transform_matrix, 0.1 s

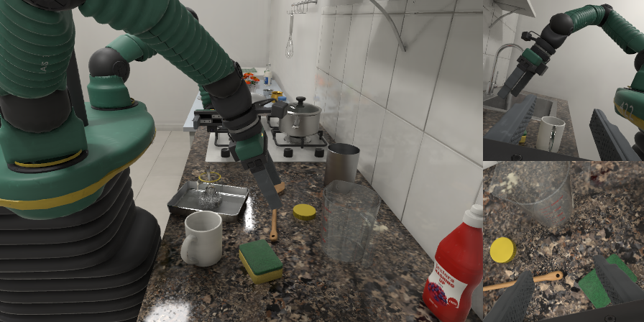R 493 -168 158, 42 2 -91, -12 -99 -8, 76. L 345 126 211, -1 -99 13, -100 1 0, 70. Base. Camera 391 -767 496, 5 91 -41, 100 -5 1
right matrix: 0.900 -0.124 0.417 0.493 -0.147 -0.989 0.023 -0.168 0.409 -0.082 -0.909 0.158; gripper: 0.076
left matrix: 0.004 -1.000 -0.006 0.345 0.128 0.006 -0.992 0.126 0.992 0.003 0.128 0.211; gripper: 0.070
base: 0.000 0.000 0.000

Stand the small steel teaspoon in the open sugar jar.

right matrix: 0.900 -0.124 0.417 0.493 -0.147 -0.989 0.023 -0.168 0.410 -0.082 -0.909 0.158
left matrix: 0.003 -1.000 -0.009 0.346 0.138 0.009 -0.990 0.135 0.990 0.002 0.138 0.220
